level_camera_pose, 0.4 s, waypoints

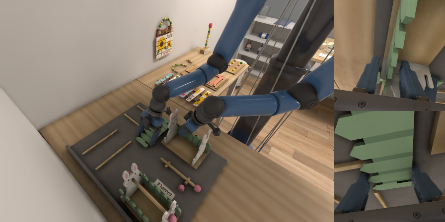R -64 610 436, -28 91 -32, 76 0 -65, 72. L 112 568 450, -29 92 26, -65 1 -76, 36. Base. Camera 1438, 4 70 71, 100 -5 0
R484652359472591468576500435072 L528642363471592526435501424036 B500500500

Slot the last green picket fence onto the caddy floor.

R483647359472591468576500435062 L528640363
